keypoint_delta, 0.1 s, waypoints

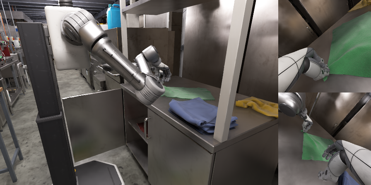R 150 277 1043, 6 100 5, 76 -7 65, 48, tips 13 19 134, 25 83 135, 7 83 135, -11 83 131. L 189 383 1353, 3 100 1, -94 3 -33, 0, tips 17 -44 135, 25 -51 135, 9 -55 136, -11 -51 132. Base. Camera 1280, -1 32 95, 100 2 0

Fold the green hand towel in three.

R500500500496501498503500504t500500500i500501500m500500500r500499501 L515500495501500500501500500t505464481i494518491m497512494r500499500 B490507503
